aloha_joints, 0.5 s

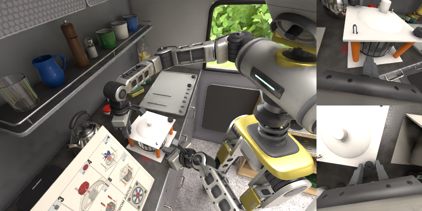R joints 76 30 -78 79 77 -92 -118, 521 -158 969, 0 0 -100, 25 97 0, 35. L joints 48 27 -95 108 -4 -36 60, 379 -90 880, 48 -72 -50, -83 -55 -1, 0. Torso joints 478. Base. Camera 441 306 1491, -10 -74 -66, -98 20 -8
[0.831, 0.470, -1.662, 1.892, -0.062, -0.622, 1.044, 0.00, 1.321, 0.525, -1.357, 1.370, 1.341, -1.612, -2.068, 0.32, 0.478, 0.000, 0.000, 0.000]

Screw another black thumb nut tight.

[0.835, 0.464, -1.677, 1.874, -0.040, -0.629, 1.040, 0.00, 1.329, 0.525, -1.368, 1.363, 1.354, -1.607, -2.454, 0.00, 0.477, 0.000, 0.000, 0.000]
